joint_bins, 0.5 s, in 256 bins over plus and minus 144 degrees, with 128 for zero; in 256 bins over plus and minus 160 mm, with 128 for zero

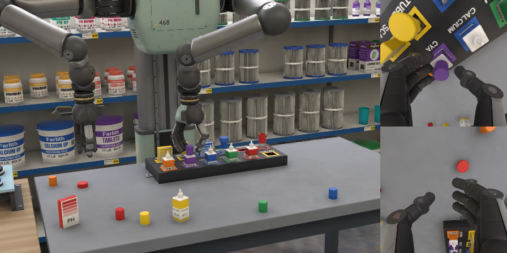R joints 91 81 -122 134 -67 -20 -42, 285 -361 137, 1 0 -100, -100 0 -1, 28, tips 0 -24 145, 23 22 147, 0 22 146, -23 22 146. L joints 81 0 -116 116 -70 -19 71, 266 -27 98, 0 0 -100, 70 72 0, 36, tips 0 27 145, 23 -25 146, 0 -26 147, -23 -25 146. Torso joints 913. Base. Camera 1869 -569 608, -92 31 -25, 33 94 -3

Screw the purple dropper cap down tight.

128 128 128 128 128 128 128 57 128 128 128 128 128 128 128 128 128 128 128 128 128 128 128 128 128 128 184 42 128 120 128 128 134 128 128 135 128 128 135 128 129 128 128 128
